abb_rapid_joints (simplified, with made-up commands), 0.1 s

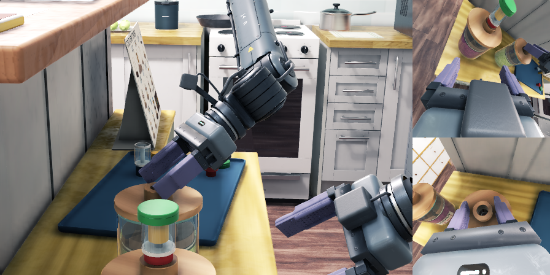R joints 52 19 -124 98 40 -56 -113, 417 43 184, 74 36 -58, 44 -90 0, 56. L joints -60 40 -11 121 15 -4 52, 234 281 183, 79 -22 -57, 5 -91 41, 94. Torso joints 652. Base. Camera 320 908 516, 3 -96 -29, -100 -3 1
T_ROB_R: MoveAbsJ [51.9,19.0,-124.1,97.7,40.2,-56.3,-113.3], v10, fine, tool0;
T_ROB_R: g_MoveTo 56.4;
T_ROB_L: MoveAbsJ [-59.5,40.1,-11.5,120.6,15.2,-3.6,51.6], v10, fine, tool0;
T_ROB_L: g_MoveTo 94.0;
Set_torso [651.7];
Set_base [0.0,0.0,0.0];

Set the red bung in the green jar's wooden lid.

T_ROB_R: MoveAbsJ [54.2,20.8,-126.3,103.6,46.5,-60.8,-117.0], v300, fine, tool0;
Set_base [0.0,-0.2,0.0];
